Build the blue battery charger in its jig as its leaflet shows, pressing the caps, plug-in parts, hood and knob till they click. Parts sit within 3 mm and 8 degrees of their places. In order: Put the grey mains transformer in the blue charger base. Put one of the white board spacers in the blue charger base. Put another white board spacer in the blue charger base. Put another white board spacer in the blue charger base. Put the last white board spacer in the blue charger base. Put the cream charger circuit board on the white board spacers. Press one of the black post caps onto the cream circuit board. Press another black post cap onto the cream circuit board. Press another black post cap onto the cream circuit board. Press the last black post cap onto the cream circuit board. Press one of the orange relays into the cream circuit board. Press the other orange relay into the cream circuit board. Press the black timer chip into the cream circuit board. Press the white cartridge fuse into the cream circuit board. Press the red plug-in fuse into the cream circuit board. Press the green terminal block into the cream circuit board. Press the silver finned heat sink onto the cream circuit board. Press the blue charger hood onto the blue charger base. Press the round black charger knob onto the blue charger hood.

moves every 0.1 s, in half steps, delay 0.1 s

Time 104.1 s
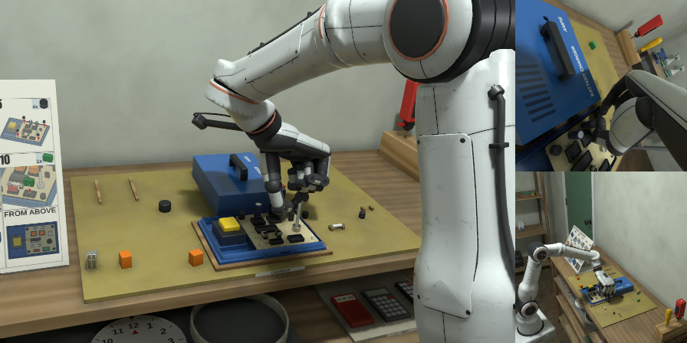C524 R533616463523596482564499577000t524554654i526580656m509564589r485561580l469559573e549513363

R501508498t502511495
R501512498
R501514498
hold
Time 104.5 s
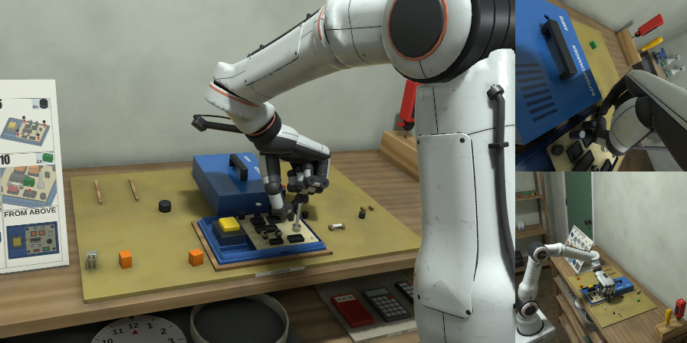C524 R533617463523596482564499577000t524554654i526580656m509564589r485561580l469559573e549513363

hold
R501504498t501506498i501494498
R501498498500500500500t500500501i500499500
R501496498t500499500i500501500
Rt500498499i500501499
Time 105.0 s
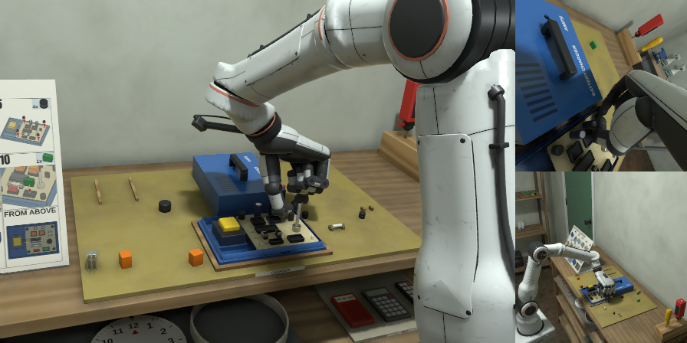C524 R533616463523596483564499577000t523552654i526581657m509564589r485561580l469559573e549513363

R503494499t500498499i500502499
R503488499t500497500i500502500
R504476500500494500500t500496501i499505500m500498506r500499502l501498503
R510470502501488503500t501497501m500497510r500497509l501497505
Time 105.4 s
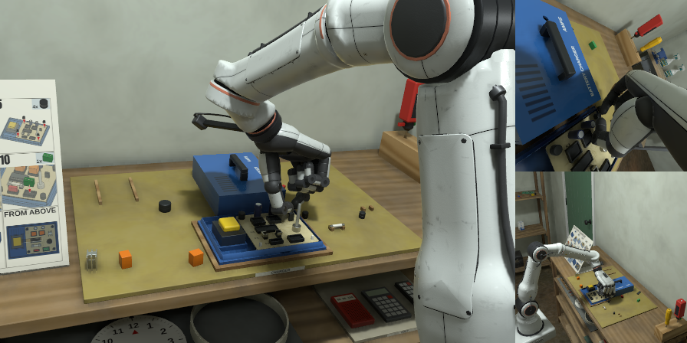C524 R534614463523596483562499578004t523549654i525584656m509564591r485560580l469559573e550512362

R531476508504476506500m500498511r500499507l501497508
R553490512505462508500t501499500m499500508r500499504
R566500512506454513500t500499500m500500503r500500503l500500504
R568502513507450515500m500500503r500500503l501500503
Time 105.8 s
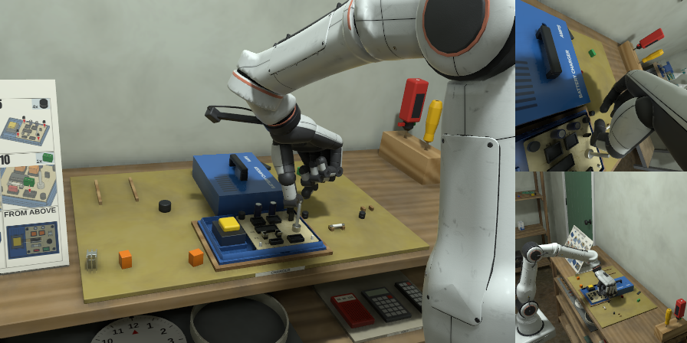C524 R541611465522597489544500590006t524547654i525587656m509562602r486558588l469556581e558509351

R561502513507452515500m500500503r500500503
R553502512505458515500r500500503l501500502
R545502511504464512500
R539500511503472510500r500499502l500500501
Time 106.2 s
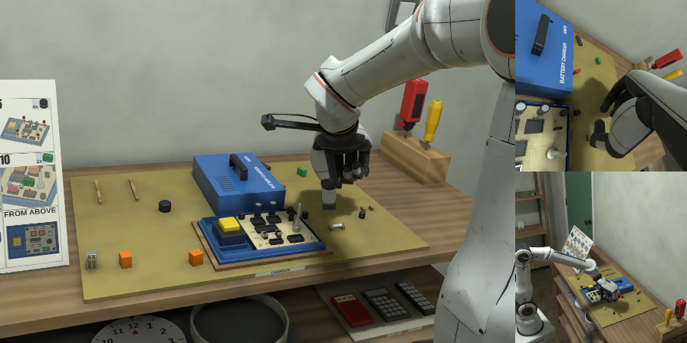C524 R554612469513599498508501600007t524547654i525587656m509561605r486558592l470556584e563508343

R535500509503476508500
R531502508502478507500r500499501
R531502508502478507500
R532502510502478507500
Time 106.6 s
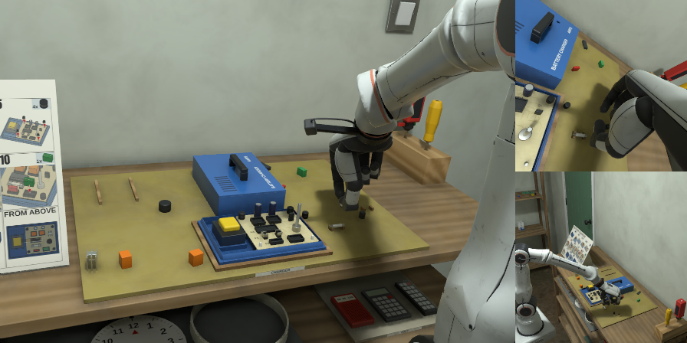C524 R560613471509600500492501600007t524547654i525587656m509561605r486557594l469555584e564508343

R533502508500478506500
R535504509499478508500
R534504511499478508500
R534506511498478506500
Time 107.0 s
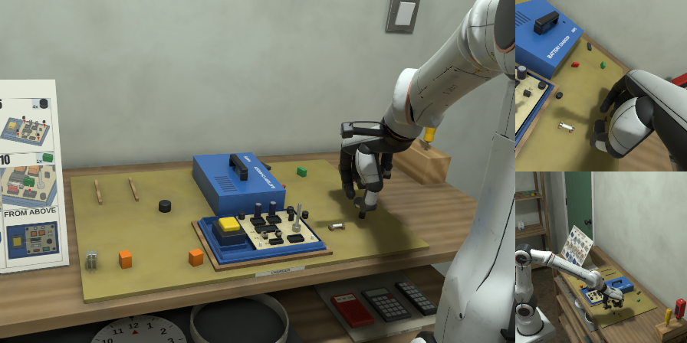C524 R567614473503600501475500597007t524547654i525587656m509561605r486557594l469555584e566508349

R531508510498480506500
R519508505499488504500
hold
hold
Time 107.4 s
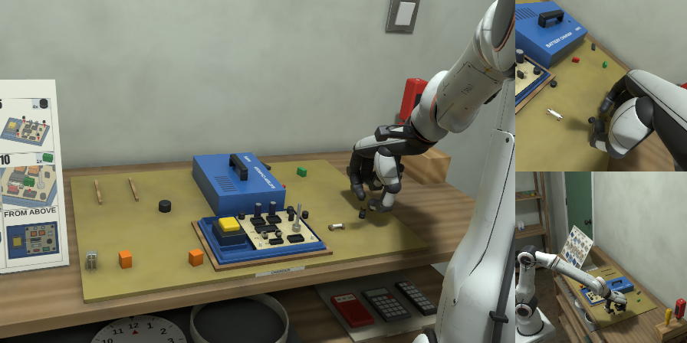C524 R572615475500600500464500593007t524547654i525587656m509561605r486557594l469555584e568509354

hold
hold
hold
R499498497
hold
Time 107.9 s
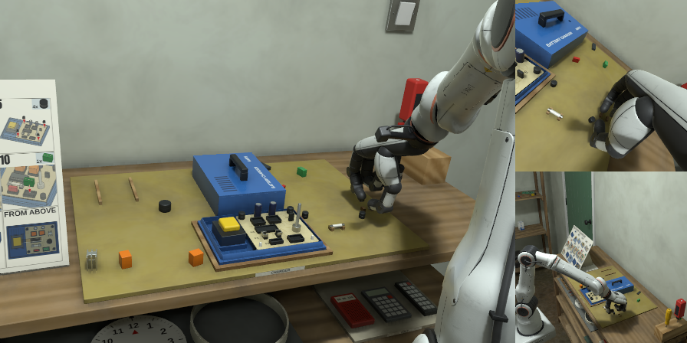C524 R572615475500600500464500593007t524547654i525587656m509561605r486557594l469555584e568509354

R498498499
hold
hold
R501500498
R499504497
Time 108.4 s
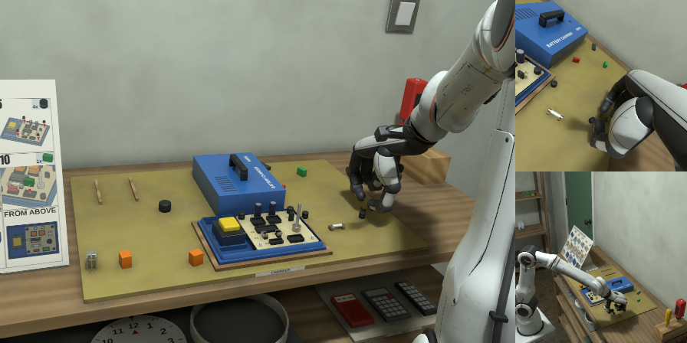C524 R572615475501600500464500593007t524547654i525587656m509561605r486557594l469555584e568509354

R495508496
R493508495
R495508496502502501500
R497508497
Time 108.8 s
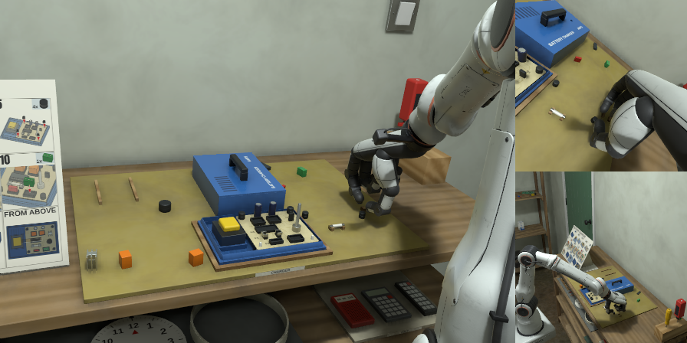C524 R571617474500600500464500593007t524547654i525587656m509561605r486557594l469555584e568509354

R499510497
R501510498
R501510498
R500510500
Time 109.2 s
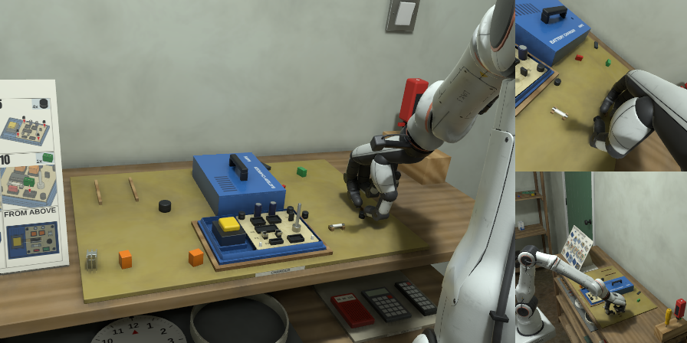C524 R571620474500600500465500594007t524547654i525587656m509561605r486557594l469555584e568509354

R498510499
R499506497
hold
hold
